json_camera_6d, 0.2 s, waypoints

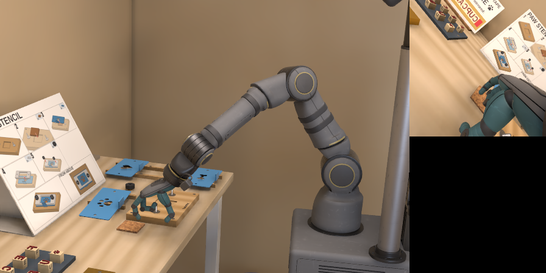R -130 206 1622, -3 96 28, -98 -8 16, 41, tips 13 3 97, 12 75 99, 5 37 62. Base. Camera 1549, 4 -96 -28
{"arm": {"position": [-0.130, 0.206, 1.622], "rotation": [-0.176, 0.268, -0.947, -0.984, -0.080, 0.161], "gripper": 0.041, "thumb": [0.013, 0.003, 0.097], "index": [0.012, 0.075, 0.099], "middle": [0.005, 0.037, 0.062]}, "base": [0.000, 0.000, 0.000]}

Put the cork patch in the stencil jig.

{"arm": {"position": [-0.137, 0.189, 1.623], "rotation": [-0.185, 0.268, -0.946, -0.982, -0.083, 0.169], "gripper": 0.041, "thumb": [0.013, 0.002, 0.097], "index": [0.012, 0.075, 0.099], "middle": [0.005, 0.036, 0.063]}, "base": [0.000, 0.000, 0.000]}
